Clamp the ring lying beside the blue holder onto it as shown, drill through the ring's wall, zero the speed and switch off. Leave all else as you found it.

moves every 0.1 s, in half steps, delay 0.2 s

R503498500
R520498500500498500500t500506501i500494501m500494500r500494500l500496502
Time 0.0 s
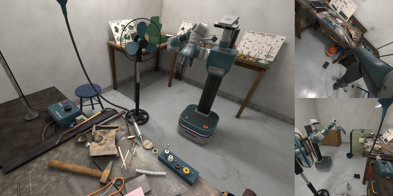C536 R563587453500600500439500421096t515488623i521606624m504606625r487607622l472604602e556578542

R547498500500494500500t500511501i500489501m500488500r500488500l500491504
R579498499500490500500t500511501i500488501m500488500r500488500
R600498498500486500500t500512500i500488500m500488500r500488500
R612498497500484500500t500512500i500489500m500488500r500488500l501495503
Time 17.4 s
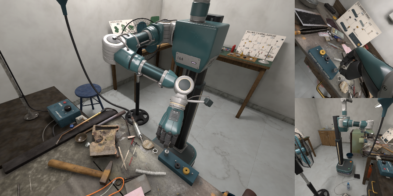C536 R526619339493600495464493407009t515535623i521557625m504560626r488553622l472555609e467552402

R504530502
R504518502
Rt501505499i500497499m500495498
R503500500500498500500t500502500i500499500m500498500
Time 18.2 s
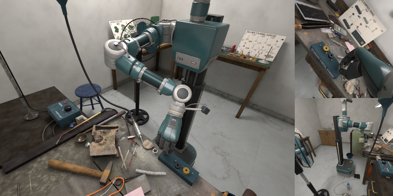C536 R526626339493600495464493407010t515535624i521558625m504561626r488553622l472555609e468555402

Rt500494500i500507500m500506500r500507500l500507500
Rt500493500i500509500m500507499r500509499l500509500
Rt501494500m500504499l499512500
Rr500509500l501508500
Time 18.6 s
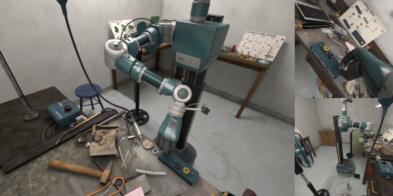C536 R526626339493600495464493407020t514530624i521563625m504566626r488559622l472561609e468555402

R500500500l501505500
hold
hold
hold
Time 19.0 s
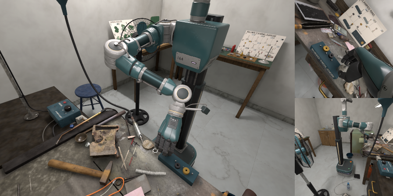C536 R526626338493600495464493407028t515526624i521569625m504569625r487568621l472571609e468555402

R503474500
R500450500
R494436505500500500500
R482444513502500496500r500499500l500499500
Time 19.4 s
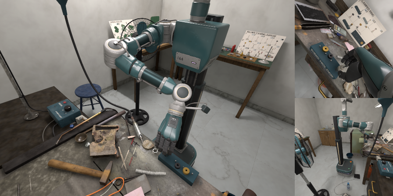C536 R526623338493600495464493407029t515526624i521569625m504569625r487570622l473572609e468555402

R456466528506502491500
R437494536509504488500
R448528534
R474550519504500495500
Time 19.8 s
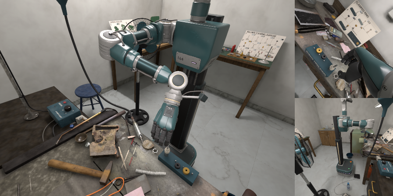C536 R520614342497600498463497407029t515525624i521569625m504569625r488569622l473571610e463547407

R495564506
R503566500
R506562501
R503550500
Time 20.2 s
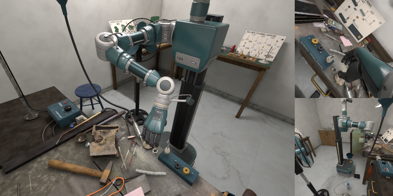C536 R514624346500600500463500407029t515525624i521569625m504569625r488569621l473571610e457551414

R501528502
R503510500
hold
R503500500
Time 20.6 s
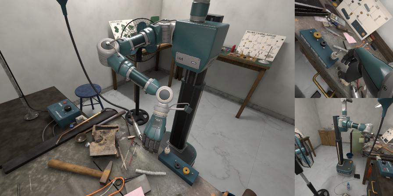C536 R514633346500600500463500407029t515525624i521569625m504569625r488569621l473571610e459558414

hold
R501510502
R500526500
R502536499
R502534499
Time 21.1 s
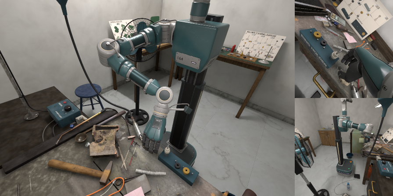C536 R514634346500600500463500407029t515525624i521569625m504569625r488569621l473571610e459558414

R503522500
hold
R503502500
hold
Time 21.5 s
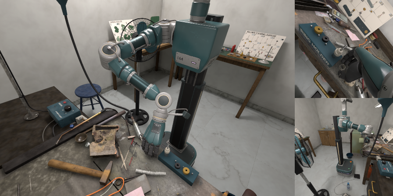C536 R514640345500600500463500407029t515525624i521569625m504569625r488569621l473571610e460562414

Rt500504500i500495500m500495500r500495500l500495500
Rt500509500i500490500m500490500l500490500
Rt500502500i500499500m500499500r500495500l500495500
Rt500507499i500497499m500499499r500495500l500496500
Rt500498500i500496500m500496500l500498500
